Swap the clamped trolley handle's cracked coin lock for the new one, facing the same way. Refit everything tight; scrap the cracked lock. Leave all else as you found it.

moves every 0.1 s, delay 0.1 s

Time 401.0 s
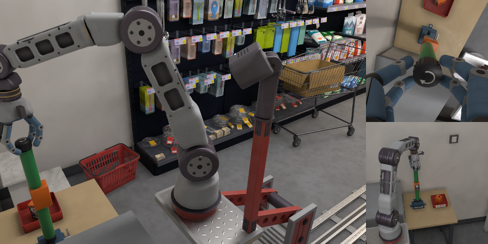C527 R382614440500600500548500588039t518473647i518527647m482527647r482473647e475533449

R500499500500445500500
R500500500500445500500
R500500500500445500500
R500500500500444500500
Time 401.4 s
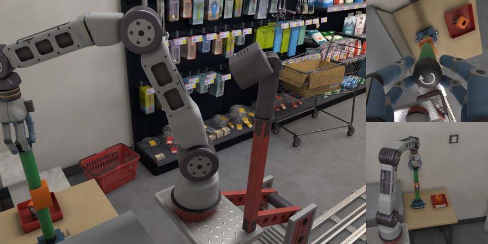C527 R382614441500600500467500594038t518473647i518527647m482527647r482473647e475533449

R500500500500444499500
R500500500500445499500
R500500500500445500500
R500500500500445500500
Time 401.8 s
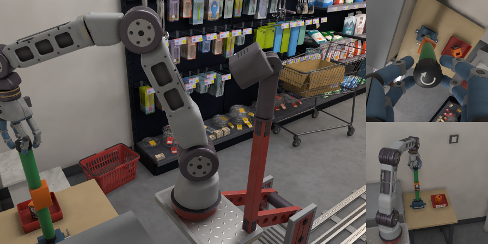C527 R382614440500600500408500539038t518473647i518527647m482527647r482473647e475533449

R500500500500445500500
R500500500500445500500
R500499500500445500500
R500500500500444500500
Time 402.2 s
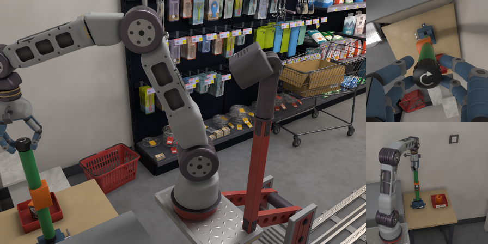C527 R382614441499600500409500458038t518473647i518527647m482527647r482473647e476533449

R500500500500444499500
R500500500501445499500
R499500500500445500500
R500500500500445500500
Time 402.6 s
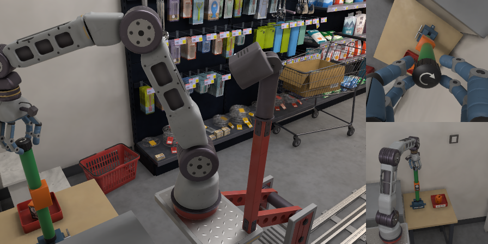C527 R382614441500600500471500404038t518473647i518527647m482527647r482473647e475533449

R500500500500445500500
R500500499500445500500
R500500500500444500500
R500500500500444500500t500502500i500498500m500498500r500502500
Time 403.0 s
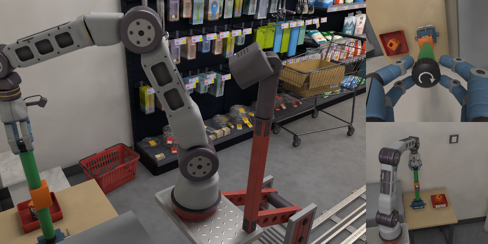C527 R382614440500600500551500414038t518473647i518527647m482527647r482473647e475533449

R500499500500445500500t500506500i500495500m500495500r500505500
R500500500500449500500m500495500
R500500500500468500500t500506500i500495500m500495500r500505500
R500500500500492500500t500500499i500495500m500495500r500505500
